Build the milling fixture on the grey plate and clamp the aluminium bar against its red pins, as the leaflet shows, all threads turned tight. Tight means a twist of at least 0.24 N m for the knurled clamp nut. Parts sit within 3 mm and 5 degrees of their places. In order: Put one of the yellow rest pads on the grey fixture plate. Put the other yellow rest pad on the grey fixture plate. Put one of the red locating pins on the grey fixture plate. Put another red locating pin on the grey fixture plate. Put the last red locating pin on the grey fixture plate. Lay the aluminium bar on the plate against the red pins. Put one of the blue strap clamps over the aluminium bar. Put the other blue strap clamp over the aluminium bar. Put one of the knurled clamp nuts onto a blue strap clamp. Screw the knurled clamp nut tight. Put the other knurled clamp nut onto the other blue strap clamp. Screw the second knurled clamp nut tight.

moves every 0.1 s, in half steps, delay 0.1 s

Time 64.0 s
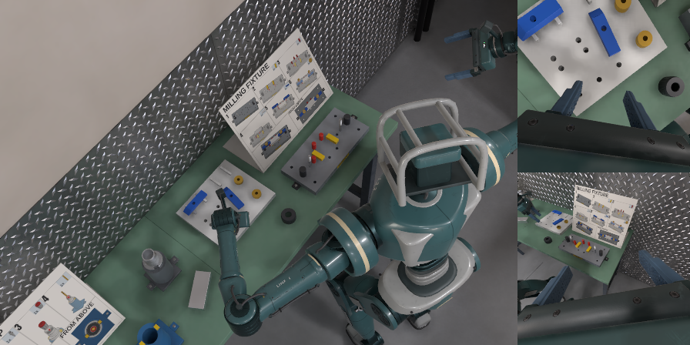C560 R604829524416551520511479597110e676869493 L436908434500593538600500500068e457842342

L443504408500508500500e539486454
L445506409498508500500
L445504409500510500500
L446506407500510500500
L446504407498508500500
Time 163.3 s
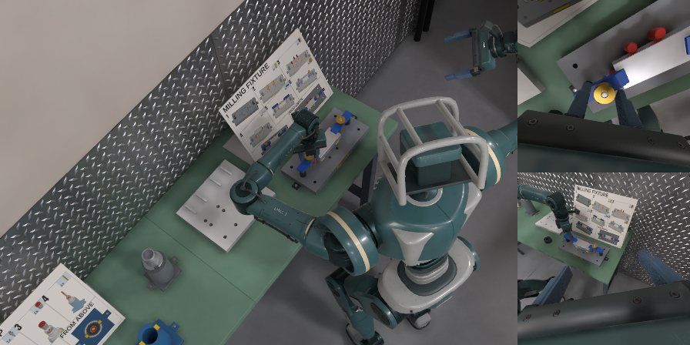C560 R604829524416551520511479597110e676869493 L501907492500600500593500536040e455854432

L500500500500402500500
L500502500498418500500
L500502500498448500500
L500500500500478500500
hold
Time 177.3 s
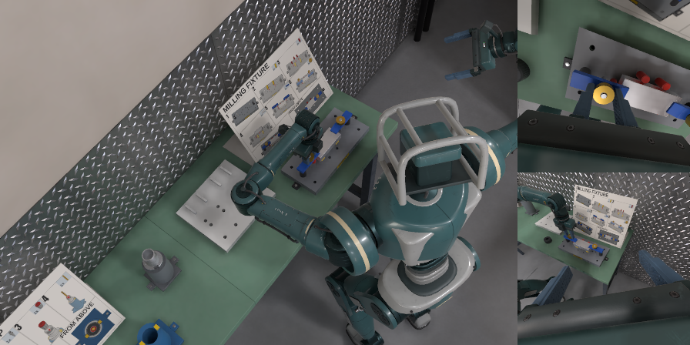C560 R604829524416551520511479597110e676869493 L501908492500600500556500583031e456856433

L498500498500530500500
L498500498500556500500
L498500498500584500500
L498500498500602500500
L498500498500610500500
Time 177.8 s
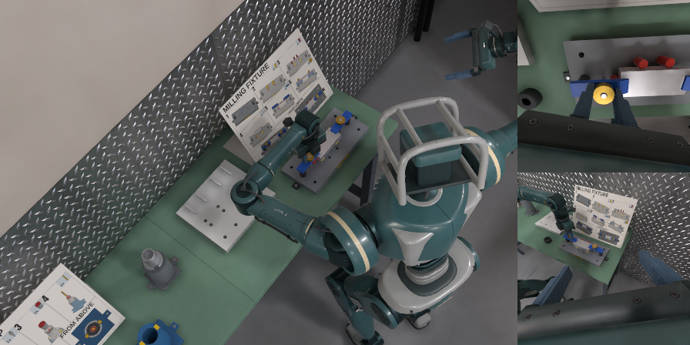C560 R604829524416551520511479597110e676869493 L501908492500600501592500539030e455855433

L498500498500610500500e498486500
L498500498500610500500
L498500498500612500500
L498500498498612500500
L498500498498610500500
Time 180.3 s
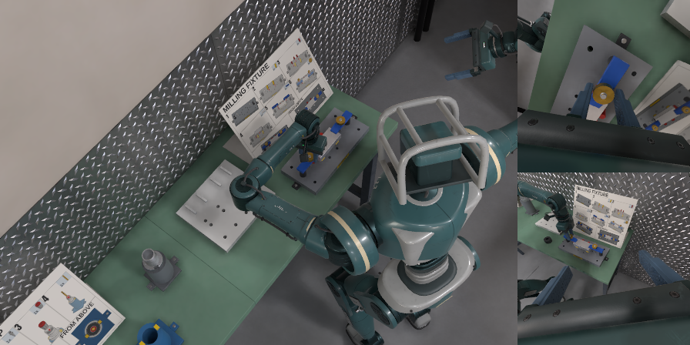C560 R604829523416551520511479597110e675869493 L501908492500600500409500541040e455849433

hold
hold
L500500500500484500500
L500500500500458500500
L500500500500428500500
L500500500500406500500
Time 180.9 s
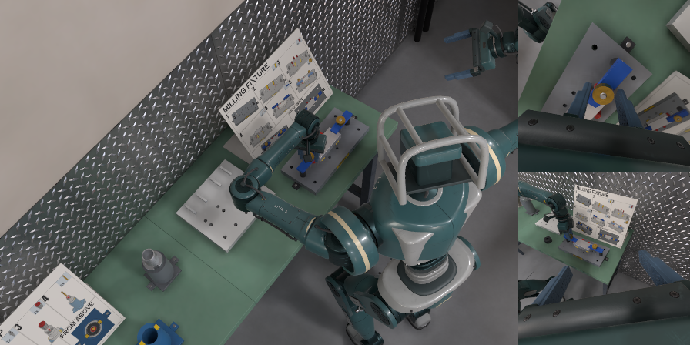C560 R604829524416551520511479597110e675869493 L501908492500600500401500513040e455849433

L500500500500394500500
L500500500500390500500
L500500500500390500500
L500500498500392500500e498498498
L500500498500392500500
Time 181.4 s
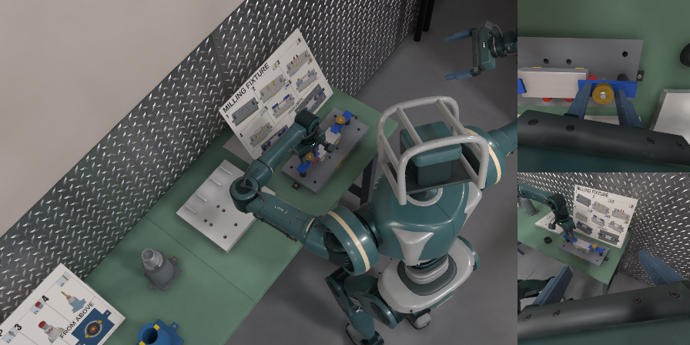C560 R604829524416551520511479597110e675869493 L501908492500600500435500424040e455850433

L500500500500390500500
L500500500500390500500
L500500500500390500500
L500500500500390500500
L500500500500390500500
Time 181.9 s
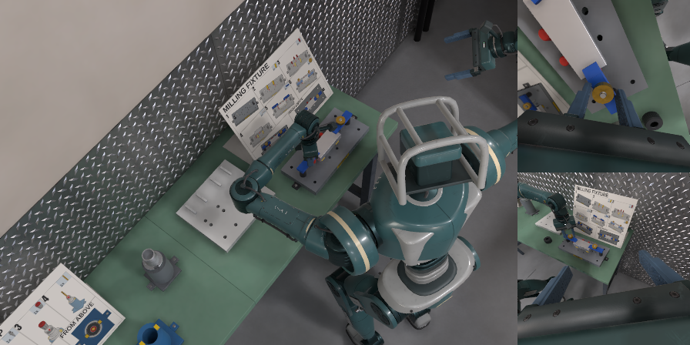C560 R604829524416551520511479597110e676869493 L501908492500600500531500405040e455852433

L500500500500392500500
L500500500500392500500
L500500500500390500500
L500500500500390500500e500502500
L500500500500390500500
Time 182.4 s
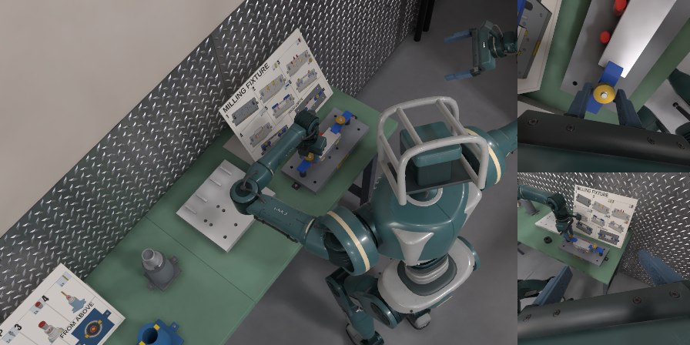C560 R604829524416551520511479597110e676869493 L501908492500600500597500476040e455854432

L500500500500390500500
L500500500500392500500
L500500500500392500500
L500500500500402500500
L500500500500420500500
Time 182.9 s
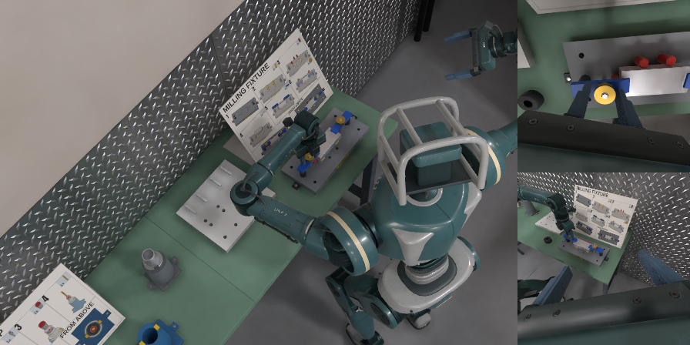C560 R604829524416551520511479597110e676869493 L501908492500600501569499573040e455855432

L500500500498448500500
L500500500498476500500
hold
L500500500500500500480
hold
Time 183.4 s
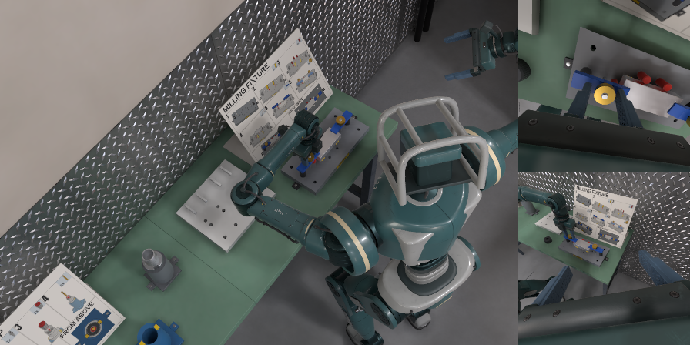C560 R604829524416551520511479597110e676869493 L501908492500600500555500583037e455856432

hold
hold
hold
L500500498500518502500
L500500498500542502500
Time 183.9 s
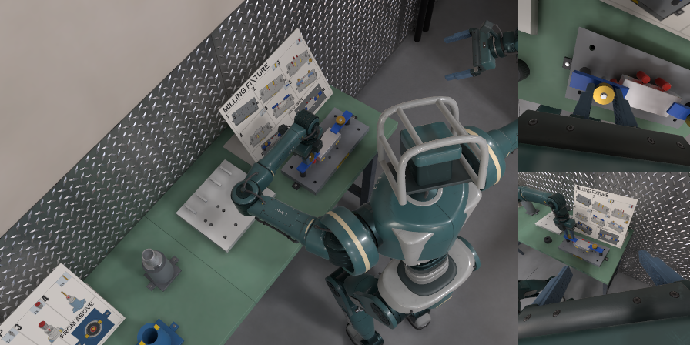C560 R604829524416551520511479597110e676869493 L501908493500600500559500580031e456856433

L498500498500570500500
L498500498500592500500
L498500498500602500500
L498500498500606500500e498488500
L498500498500606500500
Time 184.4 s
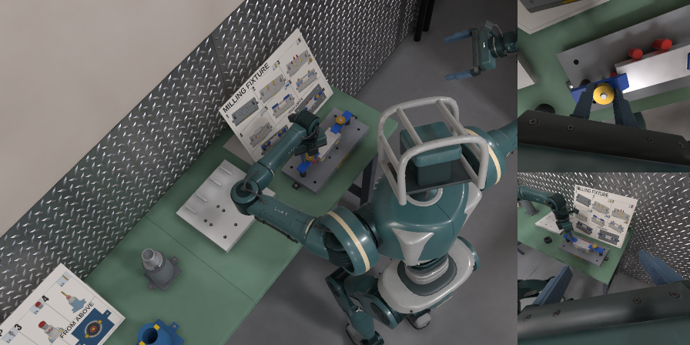C560 R604829524416551520511479597110e676869493 L501908493500600500599500513031e455854433

L498500498500606500500
L498500498500608500500
L498500498500608500500
L498500498500606500500
L498500498500606500500
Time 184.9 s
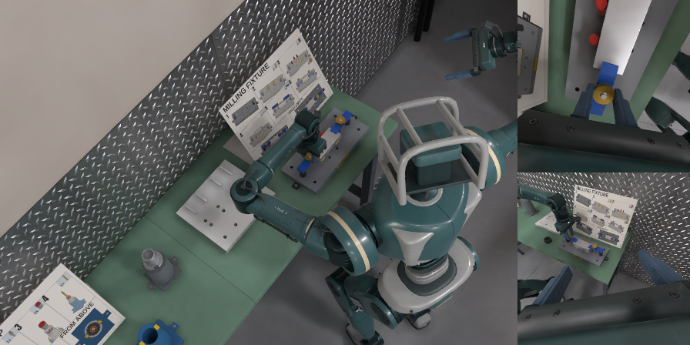C560 R604829524416551520511479597110e676869493 L501908492500600500567500425030e455853433

L498500498500606500500
L498500498500608500500
L498500498500608500500
L498500498500606500500
L498500498500596500500
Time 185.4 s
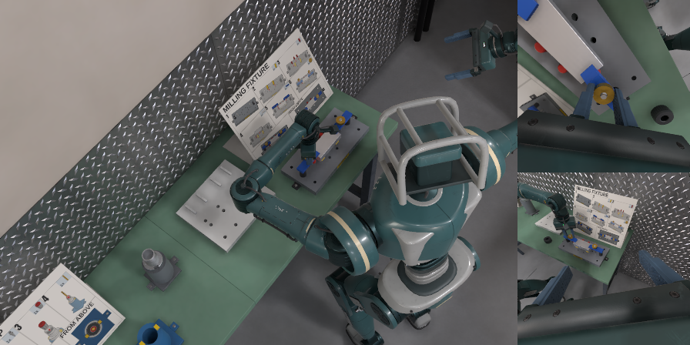C560 R604829524416551520511479597110e676869493 L501908492500600500476500403030e455851433

L498500498500580500500
L498500498500560500500
L498500498500544500500
L498500498500540500500
L498500498500546500500
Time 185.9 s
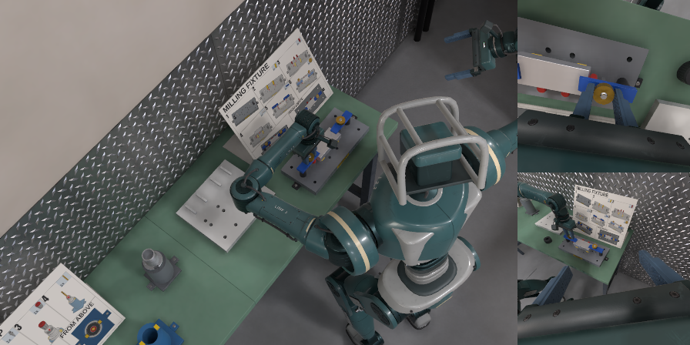C560 R604829524416551520511479597110e676869493 L501909492500600500430500429031e455851433

L498500498500542500500
L498500498500532500500
L500500500500498500500
hold
hold
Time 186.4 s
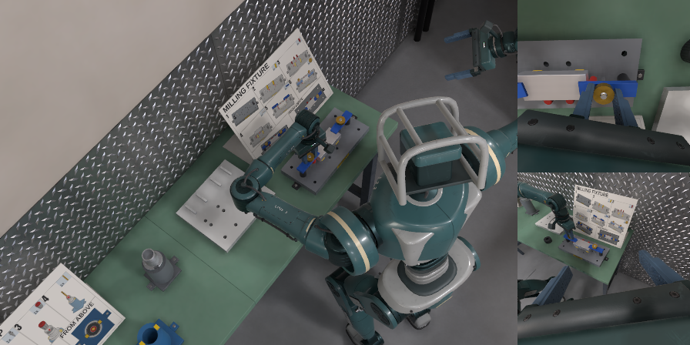C560 R604829523416551520511479597110e676869493 L501909492500600500420500439030e455851433

hold
hold
L500500500500510500500
L500500500500520500500
L500500500500532500500
L500500500500538500500
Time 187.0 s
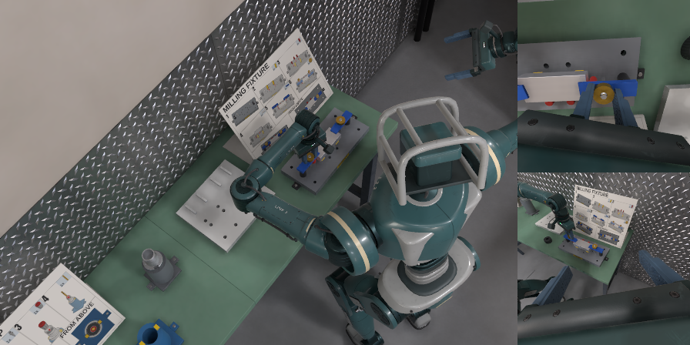C560 R604829524416551520511479597110e676869493 L501909492500600500414500449030e455851433

L500500500500540500500
L500500500500540500500
L500500500500536500500
L500500500500528500500
L500500500500516500500
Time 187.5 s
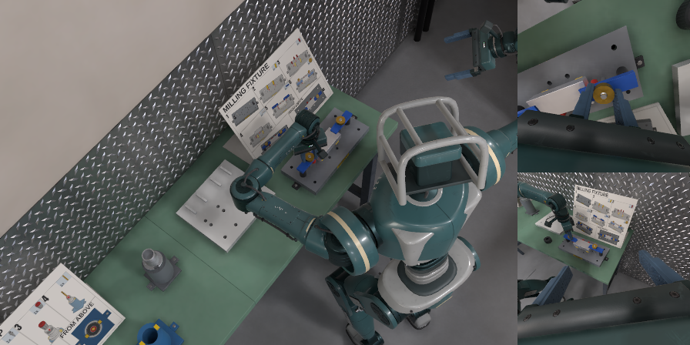C560 R604829524416551520511479597110e676869493 L501909492500600500403500477031e455850433

hold
hold
L500500500500502500513
hold
hold
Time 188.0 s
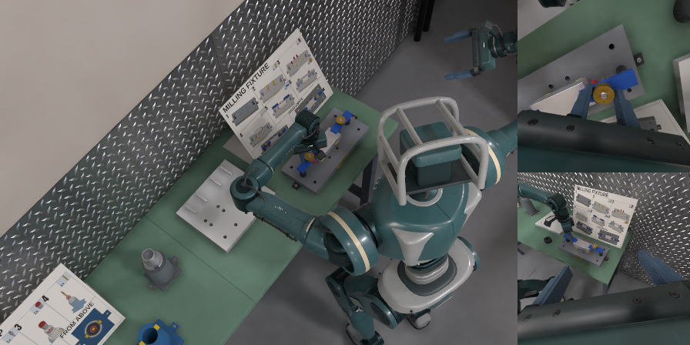C560 R604829524416551520511479597110e676869493 L501909492500600500402500480044e455850433

hold
L500498500
L500488500
L500474500500498500536
L500464500502490496500
L502458500506480494500
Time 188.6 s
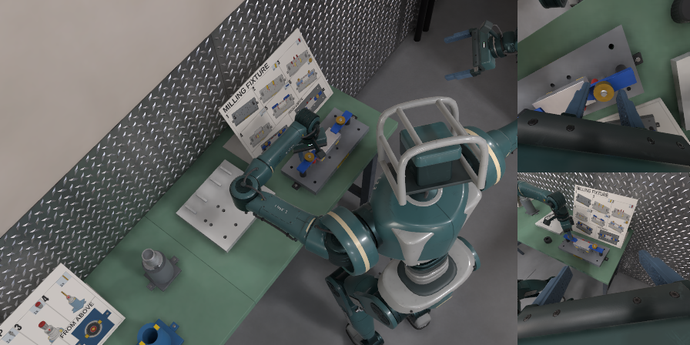C560 R604829524416551520511479597110e676869493 L501905492500600500402500479052e455848433

L502456502508472492500
L502458502508468492500
L502460498510466493500
L502464492510466493500
L503468484512466493500
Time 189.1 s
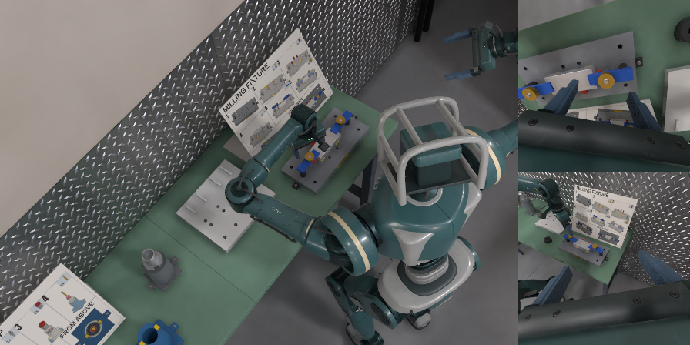C560 R604829524416551520511479597110e676869493 L502894492505599509412509454080e452845428

L505472478512466495500
L506478472512466495500
L506482466512466497500
L504484464512466497500
L504482462512466497500
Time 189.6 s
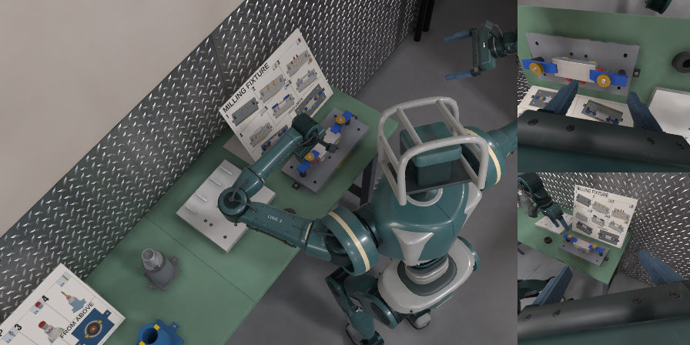C560 R604829524416551520511479597110e676869493 L503887485505597523431520430080e447843419

L504484462512466499500
L504484462512466499500
L504484466512468501500
L504486470510472501500
L503490478506480500500e496488492
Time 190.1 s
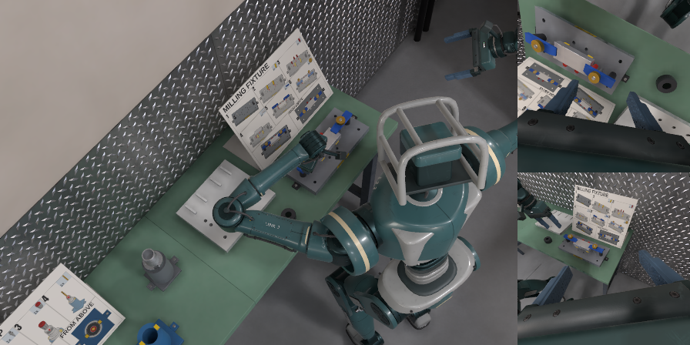C560 R604829523416551520511479597110e676869493 L504883475497594535456530416080e445841413

L501494486504488500500e498490494
L500498494502494500500e500494498
hold
hold
hold
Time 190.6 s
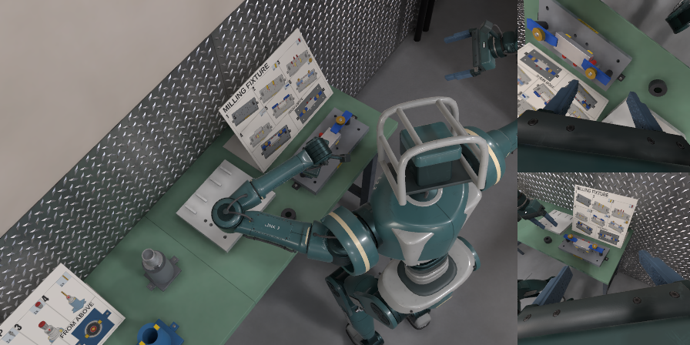C560 R604829524416551520511479597110e676869493 L504882473494593537463532413080e445840412

hold
hold
hold
hold
hold
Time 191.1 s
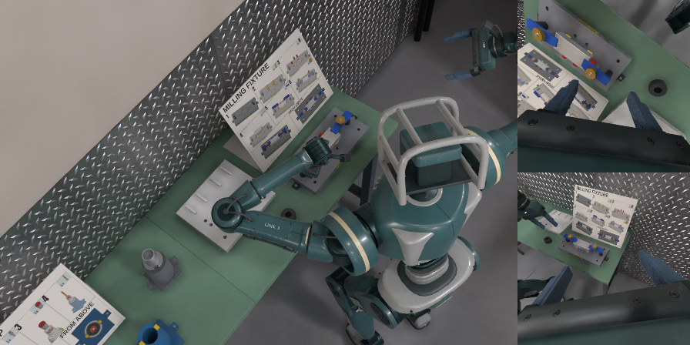C560 R604829524416551520511479597110e676869493 L504882473494593537463532413080e445840412

hold
hold
hold
hold
hold
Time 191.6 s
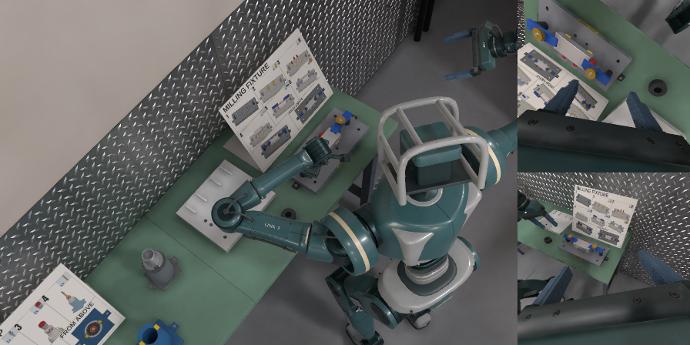C560 R604829524416551520511479597110e676869493 L504882473494593537463532413080e445840412

done
